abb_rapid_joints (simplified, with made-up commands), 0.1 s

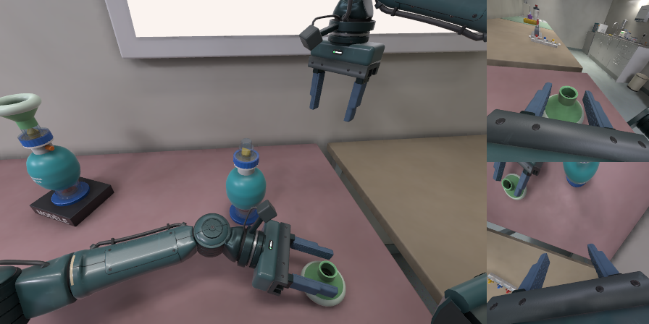R joints 130 52 -113 86 -67 102 98, 471 -324 248, 0 -1 -100, 92 40 -1, 68. L joints 61 8 -90 93 135 -35 102, 263 -224 49, -48 -86 -20, -87 49 0, 56. Torso joints 309. Base. Camera 113 -26 432, 77 -24 -59, -30 -95 0
T_ROB_R: MoveAbsJ [130.0,51.8,-112.9,86.3,-67.1,101.6,98.0], v10, fine, tool0;
T_ROB_R: g_MoveTo 68.1;
T_ROB_L: MoveAbsJ [61.2,7.8,-90.2,92.5,134.7,-34.5,102.2], v10, fine, tool0;
T_ROB_L: g_MoveTo 56.0;
Set_torso [309.1];
Set_base [0.0,0.0,0.0];

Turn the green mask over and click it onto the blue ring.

T_ROB_R: MoveAbsJ [129.9,51.9,-112.9,86.3,-67.2,101.5,98.0], v10, fine, tool0;
T_ROB_L: MoveAbsJ [60.9,7.2,-90.5,92.2,134.2,-34.1,102.5], v50, fine, tool0;
